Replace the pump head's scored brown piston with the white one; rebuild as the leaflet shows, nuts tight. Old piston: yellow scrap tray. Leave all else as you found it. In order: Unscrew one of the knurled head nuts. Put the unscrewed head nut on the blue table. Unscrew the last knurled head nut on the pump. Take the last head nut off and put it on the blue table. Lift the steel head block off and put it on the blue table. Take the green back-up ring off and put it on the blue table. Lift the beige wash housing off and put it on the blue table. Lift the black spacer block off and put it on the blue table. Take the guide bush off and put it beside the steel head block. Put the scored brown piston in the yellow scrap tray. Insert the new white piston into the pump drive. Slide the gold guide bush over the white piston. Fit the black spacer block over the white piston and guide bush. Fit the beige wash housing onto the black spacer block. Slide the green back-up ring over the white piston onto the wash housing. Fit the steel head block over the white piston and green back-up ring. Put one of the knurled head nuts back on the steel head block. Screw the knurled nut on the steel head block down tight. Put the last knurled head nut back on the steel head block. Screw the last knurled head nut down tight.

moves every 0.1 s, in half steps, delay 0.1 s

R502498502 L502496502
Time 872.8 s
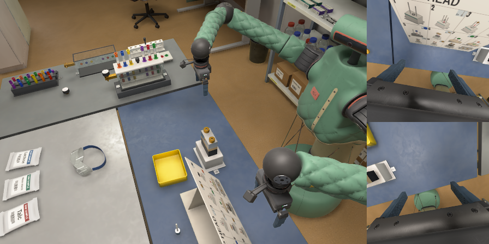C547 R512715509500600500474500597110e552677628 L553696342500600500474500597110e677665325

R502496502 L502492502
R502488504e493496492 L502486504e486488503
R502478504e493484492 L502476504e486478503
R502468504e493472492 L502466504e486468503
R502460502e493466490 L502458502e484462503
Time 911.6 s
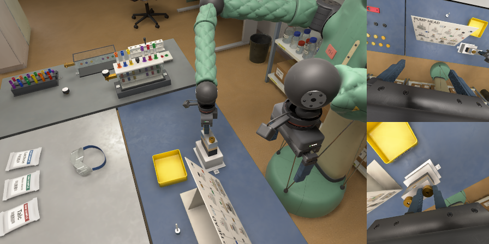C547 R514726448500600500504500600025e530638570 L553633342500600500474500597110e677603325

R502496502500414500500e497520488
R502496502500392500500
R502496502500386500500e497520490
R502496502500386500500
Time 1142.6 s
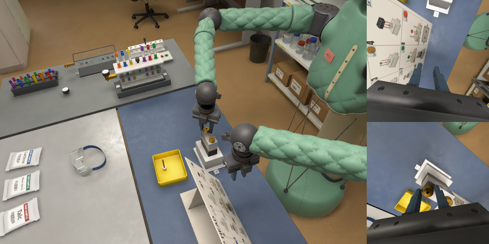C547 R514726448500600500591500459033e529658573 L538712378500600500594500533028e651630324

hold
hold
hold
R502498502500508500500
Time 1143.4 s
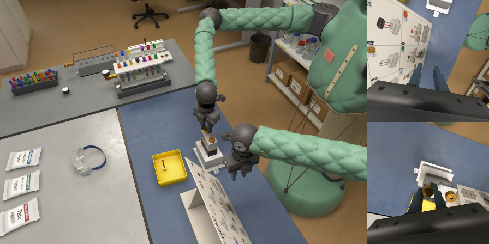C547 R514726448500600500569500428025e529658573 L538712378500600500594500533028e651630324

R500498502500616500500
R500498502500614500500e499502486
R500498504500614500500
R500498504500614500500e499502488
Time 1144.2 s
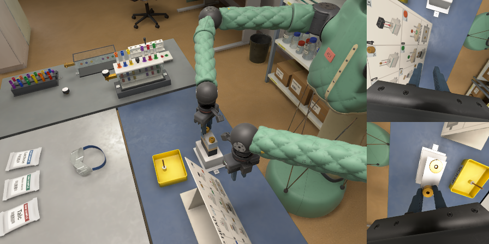C547 R514726448500600500426500433025e529656573 L538712378500600500594500533028e650629324

R500498504500614500500
R502498504500612500500e499504488
R502498506498614500500e499502488
R502498506498612500500
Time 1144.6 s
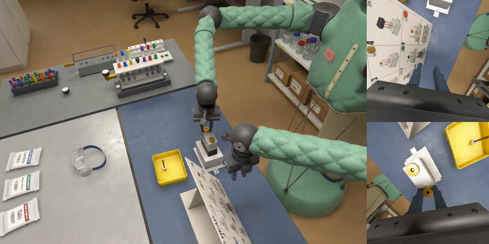C547 R514726447500600500400500507025e529656573 L538712378500600500594500533028e650629324

R502498506500614500500e499502488
R502498504500614500500
R504498504500612500500e501500486
R504498504500614500500
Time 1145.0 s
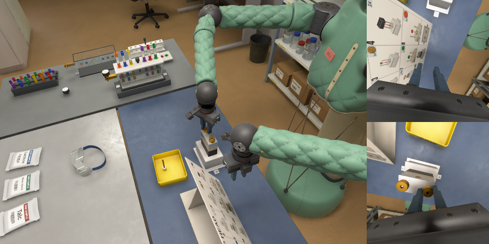C547 R514726448499600500436500577025e529654573 L538712378500600500594500533028e650628324

R504498504500612500500e499502488
R504498504500614500500
R504498504498612500500e499500486
R504498504498614500500
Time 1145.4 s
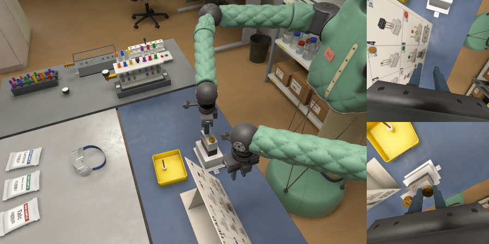C547 R514727448500600500521500598025e529652573 L538712379500600500594500533028e651629324

R504498502498610500500e499502486
R504498502498612500500
R502498502498614500500e499500486
R502498502498604500500
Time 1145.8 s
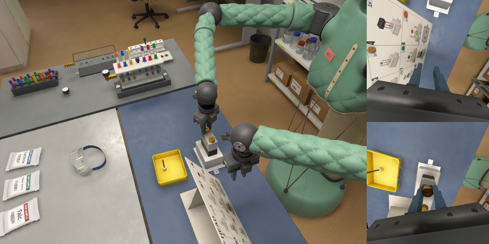C547 R514727448500600500578500562025e529651572 L538712378500600500594500533028e651629324

R502498502498568500500
R502498502500528500500
hold
hold
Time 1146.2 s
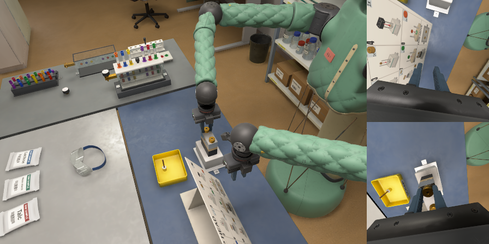C547 R514727448500600500597500526025e529650572 L538712378500600500594500533028e651629324

hold
hold
R502498502500500500510
R502498502500500500508
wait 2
R502496502498476500500
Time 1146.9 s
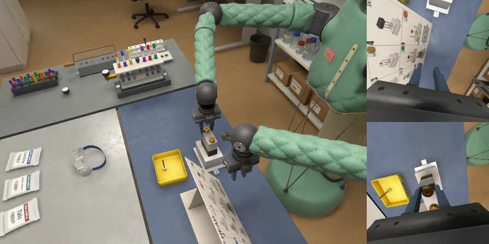C547 R514727448500600500597500526033e529650572 L538712378500600500594500533028e651629324

R502496502498432500500e499510490
R502496504500400500500
R502496504500388502500e499514488
R500496502500390500500
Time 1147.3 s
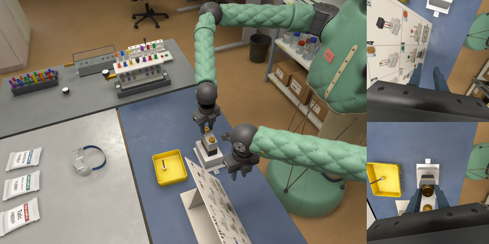C547 R514727448500600500578500562033e529651572 L538712378500600500594500533028e651630324

R500498502500386500500e497516488
R500496502500384500500
R502496504500386500500
R504502504500388500500e499520488
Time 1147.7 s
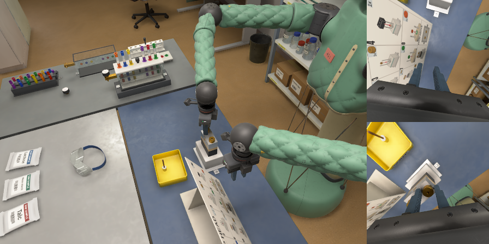C547 R514726447500600500511500599033e529652573 L538711378500600500594500533028e651629324

R502496502500388500500
R500496502500384500500e499512488
R500496502500386500500
R502498504500388500500e497512488
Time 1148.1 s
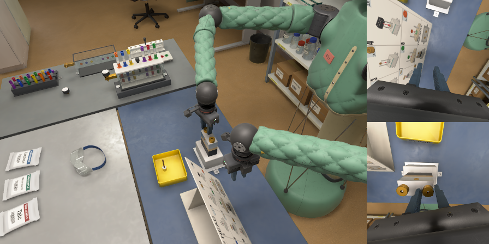C547 R514727447500600500436500577033e529654573 L538712378500600500594500533028e651630324

R502498504500388500500
R500494502500386502500
R502502504500388500500e499518486
R502496502500388500500
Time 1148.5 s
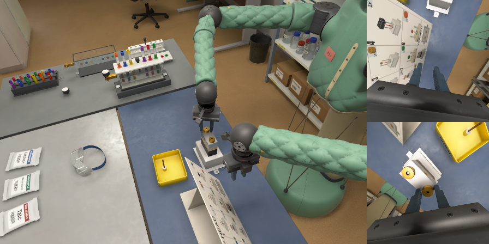C547 R514727448500600500400500508033e529656573 L538712379500600500594500533028e650628324

R502496502500388500500e499510488
R502496502500388500500
R502498504500386500500e499510488
R502498504500386500500
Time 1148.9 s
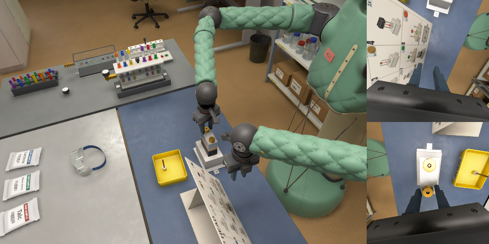C547 R514726447500600500425500434033e529656573 L538712378500600500594500533028e651629324

R500496502500388500500e499510490
R500496502500388500500
R502496502500388500500e499510490
R502498504498388500500
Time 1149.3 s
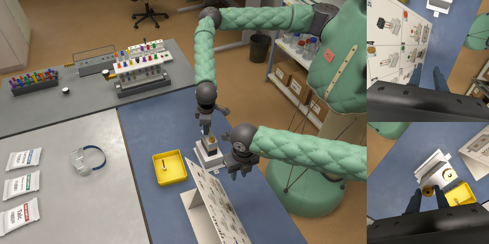C547 R514727448500600500495500400033e529657573 L538712378500600500594500533028e651630324

R502496502498388500500e499510490
R502496504500386500500
R502496502500386502500e499508486
R502498502500410500500 Le482498505
